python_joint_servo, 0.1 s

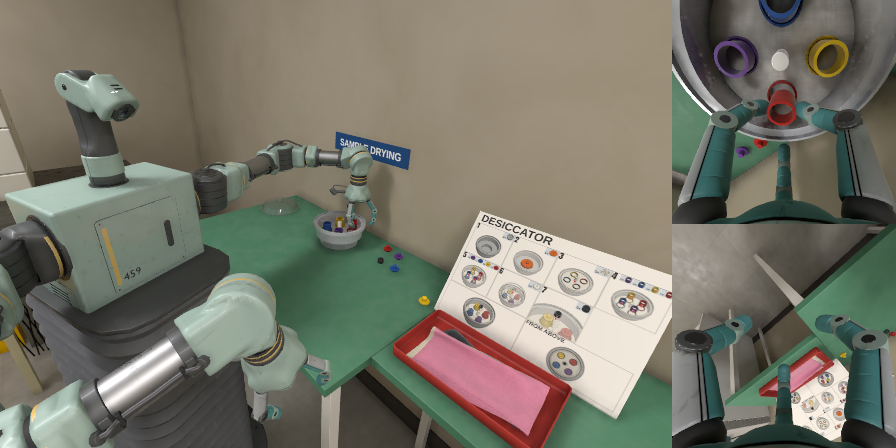R joints 86 30 -76 102 -113 97 132, 489 -30 136, -1 39 -92, -1 92 39, 80, tips 0 -48 147, 41 24 147, -42 24 147. L joints 83 101 -82 84 -124 111 92, 264 690 87, 1 -1 -100, -81 58 -1, 54, tips 0 23 147, 23 -15 150, -48 -28 147. Torso joints 345. Base. Camera 725 -332 616, -42 79 -44, 87 48 3
right.servo_j([1.505, 0.518, -1.324, 1.773, -1.966, 1.688, 2.301])
right.gripper.move(0.080)
right.move_thumb(0.000, -0.048, 0.147)
right.move_index(0.041, 0.024, 0.147)
right.move_middle(-0.042, 0.024, 0.147)
left.servo_j([1.457, 1.761, -1.434, 1.465, -2.169, 1.939, 1.599])
left.gripper.move(0.054)
left.move_thumb(0.000, 0.023, 0.147)
left.move_index(0.023, -0.015, 0.150)
left.move_middle(-0.048, -0.028, 0.147)
torso.move(0.345)
base.move(0.000, 0.000, 0.000)

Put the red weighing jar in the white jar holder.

right.servo_j([1.505, 0.518, -1.324, 1.772, -1.965, 1.689, 2.300])
right.move_thumb(0.000, -0.049, 0.147)
right.move_index(0.042, 0.024, 0.147)
left.servo_j([1.458, 1.762, -1.441, 1.470, -2.163, 1.929, 1.607])
left.gripper.move(0.040)
left.move_thumb(0.000, 0.020, 0.146)
left.move_index(0.020, -0.011, 0.149)
